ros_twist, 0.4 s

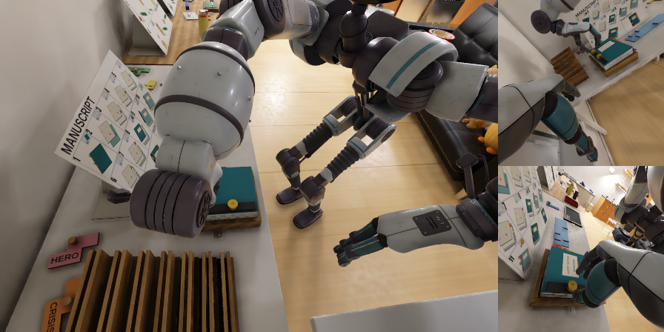R 732 194 122, -4 -5 -100, -70 -71 7, 34, tips 21 31 153, 34 85 154, 9 86 155. L 475 479 155, 0 0 -100, -92 39 0, 119, tips 22 14 152, 30 -130 154, 6 -130 154. Base. Camera 821 481 614, -37 -52 -77, -86 50 8

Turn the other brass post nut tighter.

right_twist: {linear: {x: -0.043, y: 0.019, z: 0.002}, angular: {x: 0.04, y: -0.02, z: 0.65}}
right_gripper: {position: 0.034}
right_thumb: {thumb_x: 0.000, thumb_y: 0.000, thumb_z: 0.000}
right_index: {index_x: 0.000, index_y: 0.000, index_z: 0.000}
right_middle: {middle_x: 0.000, middle_y: 0.000, middle_z: 0.000}
left_twist: {linear: {x: 0.000, y: 0.000, z: 0.000}, angular: {x: 0.00, y: 0.00, z: 0.00}}
left_gripper: {position: 0.119}
left_thumb: {thumb_x: 0.000, thumb_y: 0.000, thumb_z: 0.000}
left_index: {index_x: 0.000, index_y: 0.000, index_z: 0.000}
left_middle: {middle_x: 0.000, middle_y: 0.000, middle_z: 0.000}
cmd_vel: {linear: {x: 0.000, y: 0.000}, angular: {z: 0.000}}
